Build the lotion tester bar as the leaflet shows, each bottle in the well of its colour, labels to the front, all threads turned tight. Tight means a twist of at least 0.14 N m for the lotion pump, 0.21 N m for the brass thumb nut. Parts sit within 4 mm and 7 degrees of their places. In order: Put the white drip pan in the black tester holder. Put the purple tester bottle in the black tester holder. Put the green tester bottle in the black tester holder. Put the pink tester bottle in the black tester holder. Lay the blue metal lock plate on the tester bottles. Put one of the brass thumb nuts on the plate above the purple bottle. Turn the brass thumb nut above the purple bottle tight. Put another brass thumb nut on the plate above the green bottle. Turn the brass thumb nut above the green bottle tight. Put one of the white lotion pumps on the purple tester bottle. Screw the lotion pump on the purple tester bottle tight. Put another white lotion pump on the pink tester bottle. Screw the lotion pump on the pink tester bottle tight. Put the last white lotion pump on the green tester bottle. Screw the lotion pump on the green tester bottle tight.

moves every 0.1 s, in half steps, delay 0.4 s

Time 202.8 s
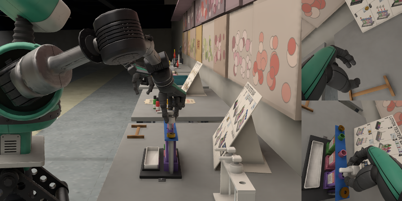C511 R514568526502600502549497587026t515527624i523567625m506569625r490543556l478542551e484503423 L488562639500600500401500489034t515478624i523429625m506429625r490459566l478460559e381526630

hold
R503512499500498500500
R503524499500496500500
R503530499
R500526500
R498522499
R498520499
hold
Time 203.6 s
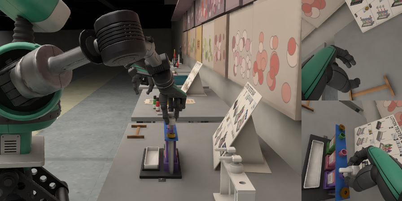C511 R515570526502600502548497588026t515527624i523567625m506569625r490543556l478542551e485504423 L488562639500600500401500489034t515478624i523429625m506429625r490459566l478460559e381526630

Rt500514496i499494498m500491497
R501510498t501517495i499492498m500489496
Rt501520494i499491497m500487495
Rt502521493
R499500497t502522493i499490497m500486495
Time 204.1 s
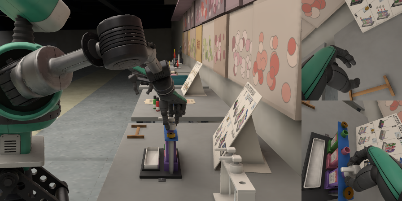C511 R515574527502600502547497588025t514528624i523567625m506569625r490543556l478542551e485506424 L488562639500600500401500489034t515478624i523429625m506429625r490459566l478460559e381526630

R499486497e496488500
R501480498
R498484499t502519494i498492498m500488496
R497498498t501514497i499495499m500490497
R498508499
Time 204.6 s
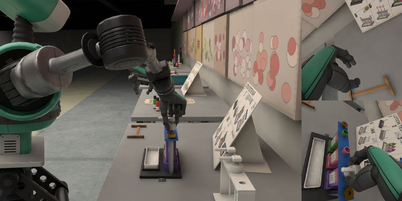C511 R515574527502600502547497588024t514528624i524566625m506569625r490543556l478542551e485506424 L488562639500600500401500489034t515478624i523429625m506429625r490459566l478460559e381526630

R500514500t501514497
R500520500t502514496i499496499m499491497
R500516500t502513496m499492497
Rt502512497
R500500500t501513497
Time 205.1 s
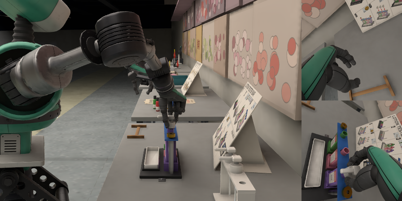C511 R514572526502600502547497588025t514527624i524566625m507569625r490543556l478542551e485504424 L488562639500600500401500489034t515478624i523429625m506429625r490459566l478460559e381526630

hold
hold
Rt500507499i500498500m500496499
Rt500500499i500499500m500499500
Rt500499500i500501500m500501500
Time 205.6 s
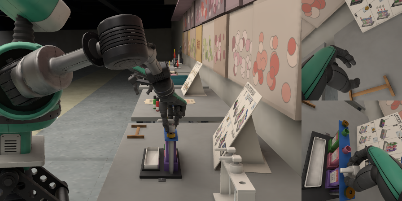C511 R515575526502600502547498588025t515527624i524566625m506568625r490543556l478542551e485505424 L488562639500600500401500489034t515478624i523429625m506429625r490459566l478460559e381526630

Rt500499500i500502500m500502500
Rt500499500i500503500m500503500
Rt500498500i500503500m500503500
Rt500494500i500505500m500504500r500498503l501498502
Rm500502500r500499503l500499502
Rr500498506l500499504
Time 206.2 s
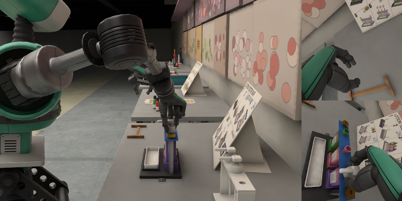C511 R514575526502600502547497588029t515525624i524567625m506569625r490543556l478542551e485505424 L488562639500600500401500489034t515478624i523429625m506429625r490459566l478460559e381526630

Rr500499504l500499503
R500498500497500501500t501496500i500505500m500504500l501497504
R503494499496498503500r500500502l501498503
R504486500498498503500t500497500r500500502l501500504
R503480499r500500502
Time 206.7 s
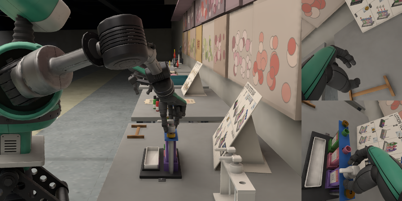C511 R514575526502600502547497588039t514519625i524573625m506574625r490542559l478541553e485505424 L488562639500600500401500489034t515478624i523429625m506429625r490459566l478460559e381526630

R492476510499498502500r500500502
R480478528500492500500
R474484547500486500500r500500501e509488537
R480494557500486500500e513490551
R499498559500486500500
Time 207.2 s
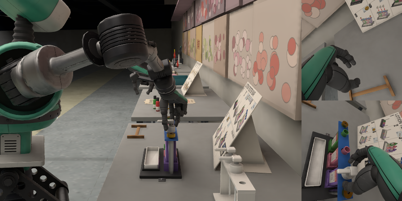C511 R515574526500600500547500588047t515516625i524578625m506578625r490541564l479539559e485505424 L488562639500600500401500489034t515478624i523429625m506429625r490459566l478460559e381526630

R521500553500486500500t501501500
R541500537500484500500
R553502516500484500500t501503500
R554502493503486499500
R550500473503486499500
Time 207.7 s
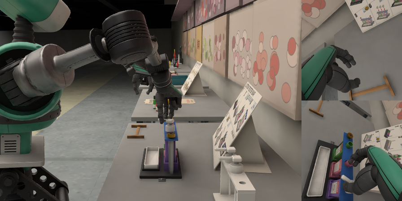C511 R511570537500600500538500593050t514514625i524578625m506578625r490541565l479539560e488503433 L488562639500600500401500489034t515478624i523429625m506429625r490459566l478460559e381526630

R534500455501486498500t498502499
R515500444500484500500t498500499e492514457
R492500441500484500500
R470500447500486500500t498497500
R451502461500486500500t499496501
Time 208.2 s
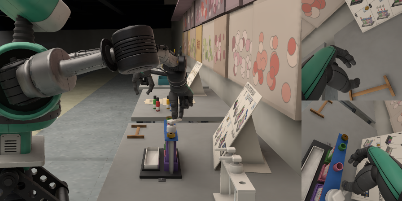C511 R523570540500600500525500597047t517516625i524578625m506578625r490541565l479539560e491510437 L488562639500600500401500489034t515478624i523429625m506429625r490459566l478460559e381526630

R438500479499484502500t500496501
R437500502499484502500
R441500524499486502500t501498500e502490513
R455502544500486500500t502498500 Le499498502
R472502555500486500500t502500500
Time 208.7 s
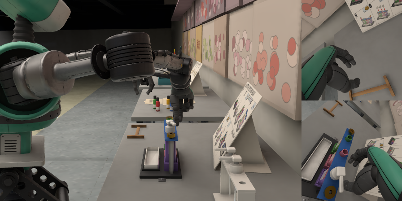C511 R520570527501600501513499599046t514517624i524578625m506578625r490541565l479539560e488513425 L488562639500600500401500489034t515478624i523429625m506429625r490459566l478460559e381526630

R497500560500486500500t502501500
R517500555500486500500t502502500
R537500541500484500500t501503500
R551500524502484501500t500504500
R555500501502486501500
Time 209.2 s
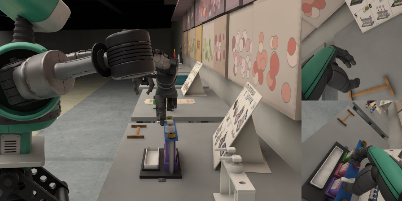C511 R508571533501600500499500600051t514512624i524578625m506578625r490541565l479539560e489512429 L488562639500600500401500489034t515478624i523429625m506429625r490459566l478460559e381525630

R551500478501486498500t499503500
R539500458501486498500t498501500e501512487
R522500444500486500500t498500500e495508468
R502500439500486500500e492504457
R477500442500484500500t498497500
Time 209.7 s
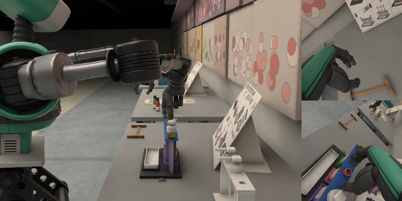C511 R515571542500600500487500599049t517515625i524578625m506578625r490541565l479539560e493517441 L488562639500600500401500489034t515478624i523429625m506429625r490459566l478460559e381525630

R457502453500484500500
R443500471499484502500t500497500
R437500495499486502500t501497500
R438500516500486500500
R461500517500488500500
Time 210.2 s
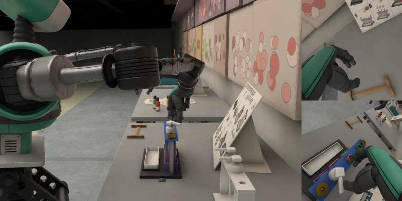C511 R520571529501600501474500596045t514518624i524578625m506578625r490541565l479539560e492519432 L488562639500600500401500489034t515478624i523429625m506429625r490459566l478460559e381526630

R500500500t503500500e502496505
R536502485t502501500
R553502486
R545504493t500502500
R523502499
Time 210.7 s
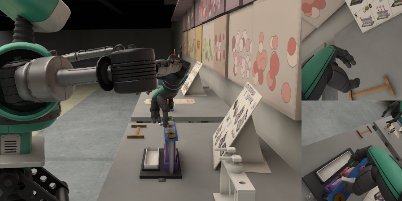C511 R506571528501600500461500592050t514513624i524578625m506578625r490541565l479539560e491520429 L488562639500600500401500489034t515478624i523429625m506429625r490459566l478460559e381526630

R504500500
hold
hold
hold
R501514498t500503500i500497500m500497500
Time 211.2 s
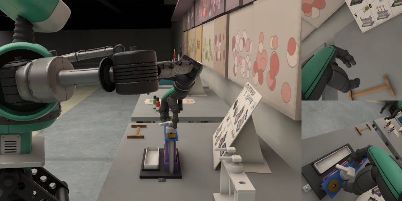C511 R515572526500600500461500592048t515515624i524578625m506578625r490541565l479539560e491521430 L488562639500600500401500489034t515478624i523429625m506429625r490459566l478460559e381526630

R501526498t500508500i500492500m500491500
R501526498t500512500i500488500m500488500
R500516500t500505500i500495500m500499500
Rt500508498i499497499m500496498l500500499
R500504500500502500500t501517495i499493498m500491496r500500497l500500497
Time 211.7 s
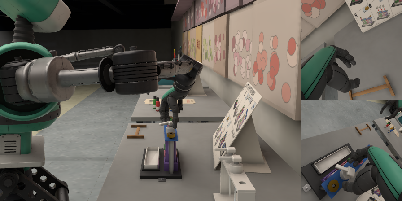C511 R515573526500600500461500592047t515516624i524578625m506577625r490541565l479539560e491521430 L488562639500600500401500489034t515478624i523429625m506429625r490459566l478460559e381526630

R500500500500516500500t502522493i499490497m500487496
R500498500500534500500t502519495i499490498r500500497l501500497e490480476
R498498499498562499500r500500497l501501498
R498498499498584499500t502520494l501501498e479444463
R498500499501592498500t502521493r500500497l500500498
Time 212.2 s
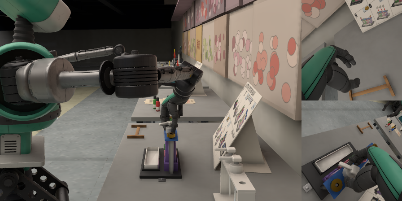C511 R515577526500600500461500592027t515527623i523568625m506569625r490541565l479539559e491523430 L488562639500600500401500489034t515478624i523429625m506429625r490459566l478460559e381526630

R498500499501588498500t504522493i498491498m500488496l500500498
R498500499500584500500t507523492m499487495r500501497l500500498
R500500500499584502500t509521493l500501498e502490513
R502500501500584500500t511519494i498493498r500501498l500501498e512520516
R503500499501560498500t512518495m499487496
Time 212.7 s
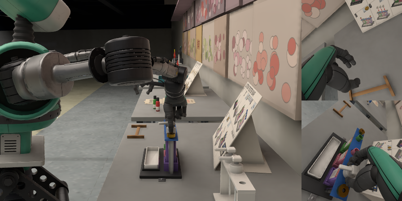C511 R515577526501600500515500599025t512528623i524566625m506569625r490541560l479540555e488514424 L488562639500600500401500489034t515478624i523429625m506429625r490459566l478460559e381525630

R504500497501530498500t515517495i498495498m500488496r499501499l500501499
Rt508515496i499497499m500486496
Rt502512496m499486495r500501499
Rt500511497
Rt500507498i499498499m499491497
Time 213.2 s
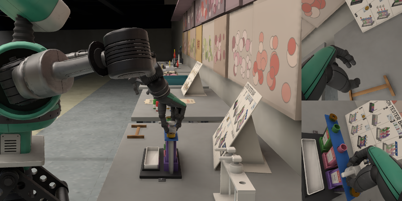C511 R515577527500600501572499569023t513529623i524564624m506570625r490542557l478541552e488511426 L488562640500600500401500489034t515478624i523429625m506429625r490459566l478460559e381525630

Rt500501500i500499500m501498500
Rt500499500i500501500m501501500r499500500
Rt500499500i500502500m500501500
Rt500498500i499502500m500502500
Rt500498500i499503500m500502500
Rt500497500i499503500m500503500
Rt500497500m500502500
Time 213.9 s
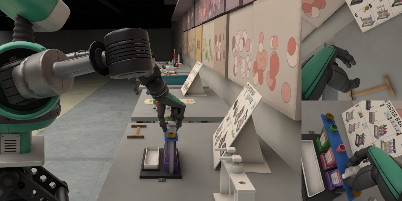C511 R515577527501600501574499567023t519530623i524564624m507572626r490543556l478542551e488511426 L488562640500600500401500489034t515478624i523429625m506429625r490459566l478460559e381525630

Rt500497500m500499500
R500498500t500499500
hold
hold
hold
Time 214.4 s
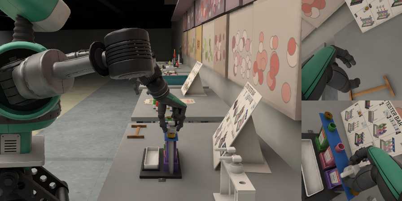C511 R515577526500600500575499566031t519527623i524569624m507576626r489543556l478542551e488511426 L488562639500600500401500489034t515478624i523429625m506429625r490459566l478460559e381525630

hold
hold
R497500501i500499500
Ri500498499
Ri500499500
R498500499
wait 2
R500476500t500499500i500501500m500501500r500500501
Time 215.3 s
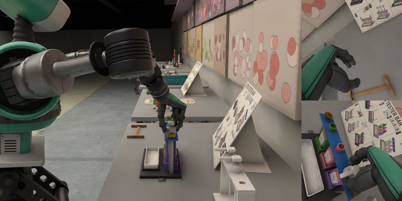C511 R515577526500600500575499566031t519526623i524569624m507574626r489543556l478542551e488511426 L488562639500600500401500489034t515478624i523429625m506429625r490459566l478460559e381525630

R501452498t498492501i500508501m500505500r500499502l500500503
R504436493t497491501i500510501r500498506l501498505
R508440482499498502500t497492501i500507501r500499504l501497504
R523454454499496502500m499501499l501498504
R541474422500492500500r500500502l500499504e468506434
R554488398500490500500t499499500
R559492386500488500500r500500502
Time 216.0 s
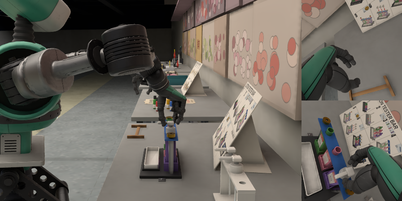C511 R515570526500600501575499566042t518520624i524576625m507578626r490541559l478541554e487509425 L488562639500600500401500489034t515478624i523429625m506429625r490459566l478460559e381525630

R559496382500486500500r500500502l501500501
R559500382500484500500r500500502
R559504384499484502500r500500502
R559506384497486501500e464522462
R559508384498486499500e471518470
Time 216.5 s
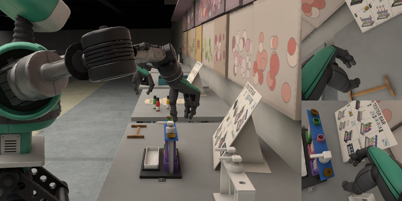C511 R524563509500600500571500570048t516516624i524578626m506579625r490541563l478539559e479512409 L488562639500600500401500489034t515478624i523429625m506429625r490459566l478460559e381525630

R559508384498486499500e478514478
R559512386500486500500e486512488
R556516391500486500500
R544522412500490500500
R531522440498492499500
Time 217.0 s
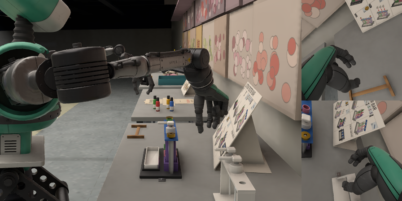C511 R540564476500600500561500579048t515516624i524578626m506579625r490541565l479539560e468519396 L488562639500600500401500489034t515478624i523429625m506429625r490459566l478460559e381525630

R516516470
R506506490
hold
hold
hold
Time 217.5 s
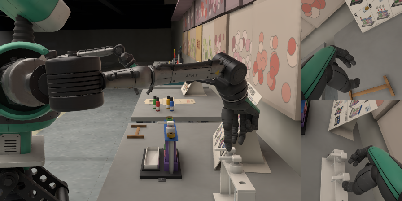C511 R551568453499600501553500585048t515516624i524578626m506579625r490541565l479539560e467522394 L488562639500600500401500489034t515478624i523429625m506429625r490459566l478460559e381525630

R499520502
R498540503500498500500
R498554503
R499552502t500503500i500496500m500498501
R498544499t500508500i500491500m500492501
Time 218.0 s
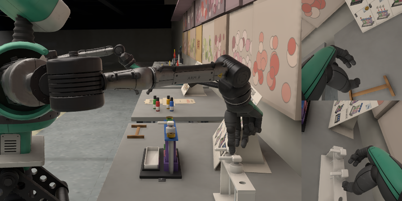C511 R553569451500600500552500585048t515516624i524578626m506579625r490541565l479539560e467522394 L488562639500600500401500489034t515478624i523429625m506429625r490459566l478460559e381525630

R498530499t500512500i500487500m500488500
R500514500t500511500i500494500m500488500
R500504500t500504500i500495500m500494500
Rt500503499i500496499m500498499
Rt501513496i499491498m500494497r500500498l500500498
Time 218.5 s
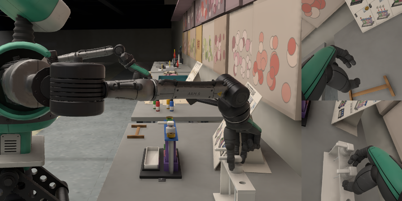C511 R552580451500600500551500586042t515518624i524574626m506576626r490541565l479539560e467525395 L488562639500600500401500489034t515478624i523429625m506429625r490459566l478460559e381525630

Rt502522493i498489497m500490496r500500497l501500497
hold
R500496500t501516496i499492498m500491497r500500497l501501497
R500474500t500513497i499493498m500492497r500500497
R500444500t500512497l500500498
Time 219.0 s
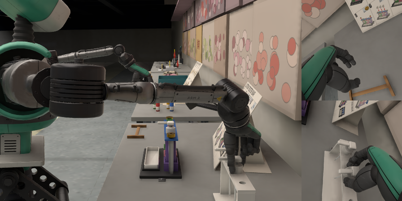C511 R552582451500600500551500586026t516525624i524565626m506567625r490541565l479539559e467525395 L488562639500600500401500489034t515478624i523429625m506429625r490459566l478460559e381525630

R500406500m500493497r500501497l500500498e497476498
R500380500t500512497i499494498m500493498l500500498e501470503
R499364506m500494498r500501497l500501498e506466510
R494366515m500493498l500501498e510466515
R482378545t501514496i499493498m500492497r500501498e513462518
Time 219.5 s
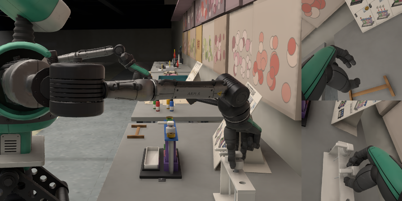C511 R553577451500600500551500586025t516526624i524565625m506567625r490541560l479540555e467525394 L488562639500600500401500489034t515478624i523429625m506429625r490459566l478460559e381525630

R470396575t502517496i499492498m499491497l500501499
R456420604t501515496i499493498m499492497r500501499l500501499
R450440619t501512497i499494499m500493498
R448464627
R447476628e524466539
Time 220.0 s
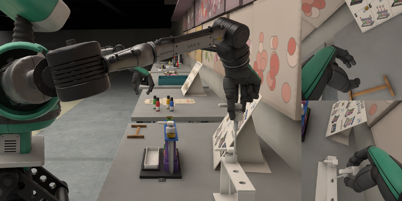C511 R551546455500600500551500586025t515526624i524564625m506567625r490542557l478541552e468516397 L488562639500600500401500489034t515478624i523429625m506429625r490459566l478460559e381526630

R446486630e524464543
R446492630503500499500e526466549
R446504630e530472558
R446508630e529468567
R446516630502502501500e528470573
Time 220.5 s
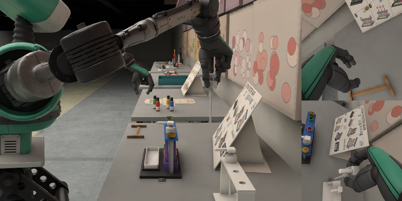C511 R539532484500600500551500586025t515526624i524564626m506567626r490543556l478542551e474508405 L488562639500600500401500489034t515478624i523429625m506429625r490459566l478460559e381526630

R447522628t502514497i498493498m499492497e527474579
R446532626e525478587
R450538619e521482587
R461546591e516492570
R477546558
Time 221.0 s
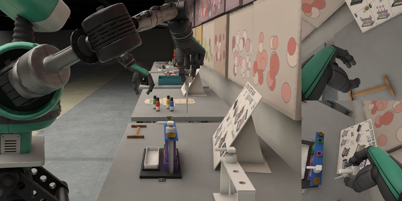C511 R526533517500600500551500586025t515526624i524564626m506567626r490543556l478542551e481500420 L488562639500600500401500489034t515478624i523429625m506429625r490459566l478460559e381525630

R490530526
R496512507t500509498i500495499m501495499
hold
Rm500495498
Rt500509498
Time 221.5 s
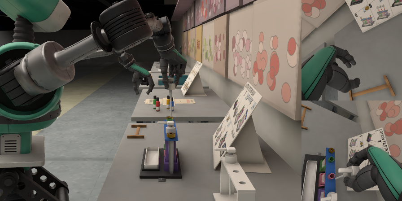C511 R515543543499600500552500586025t516526624i524565626m505567625r490543556l478542551e486496439 L488562640500600500401500489034t515478624i523429625m506429625r490459566l478460559e381525630

hold
Rt500508498
R503498499
Rt500509498
Rt500510498
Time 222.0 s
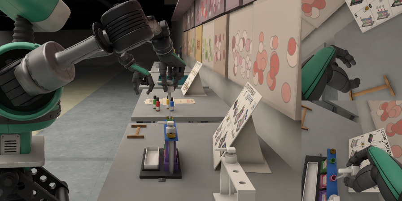C511 R515544544499600501552499586025t516526624i525565626m506567625r490543556l478542551e487497440 L488562639500600500401500489034t515478624i523429625m506429625r490459566l478460559e381525630

hold
Rt501511498
hold
R500504500
R503510504502500501500
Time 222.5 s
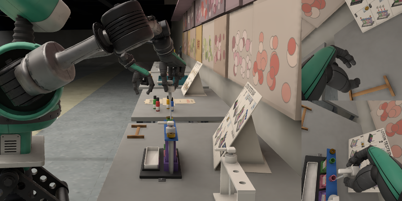C511 R515544544499600501552499586025t515525624i524564626m506567625r490543556l478542551e487497440 L488562639500600500401500489034t515478624i523429625m506429625r490459566l478460559e381525630

R504516505
R504518505503498504500t501509498
R503522502
R500532500
R498552499
R498578499e507518499
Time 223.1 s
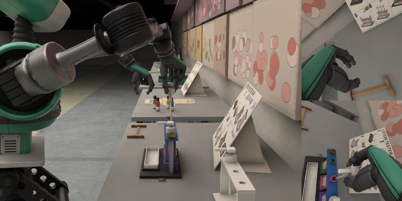C511 R516546545499600502552499586025t515526624i524564626m506567625r490543556l478542551e487498440 L488562639500600500401500489034t515478624i523429625m506429625r490459566l478460559e381525630

R500588500t500509498
R500574500
R500548500
R498520499
hold
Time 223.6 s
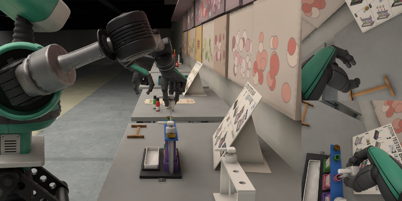C511 R516560545498600502551499586025t516525624i524564626m506567625r490543556l478542551e489502440 L488562639500600500401500489034t515478624i523429625m506429625r490459566l478460559e381525630

hold
R500498500
R500502500
R502512501502500501500
R500522500
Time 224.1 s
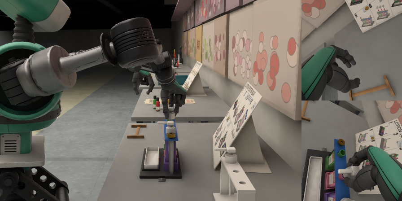C511 R516568545498600502551499586025t515525624i524564626m506567625r490543556l478542551e490506441 L488562639500600500401500489034t515478624i523429625m506429625r490459566l478460559e381525630

R500526500
R500524500
R500522500
R500518500t501509498i498496498m501496499
hold
R500504500e498494499
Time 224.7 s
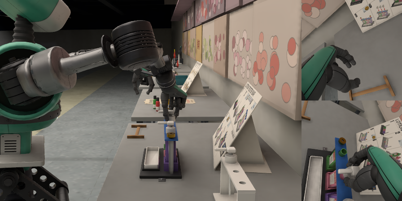C511 R516572546497600503551499586025t515525624i524564626m506567625r490543556l478542551e491507441 L488562639500600500401500489034t515478624i523429625m506429625r490459566l478460559e381525630

Rt501511498i499494499m500495499
Rt501512497m500494498
Ri499493498
Rt500506499i499497499m500497499
Rt500499500i500501500m500500501
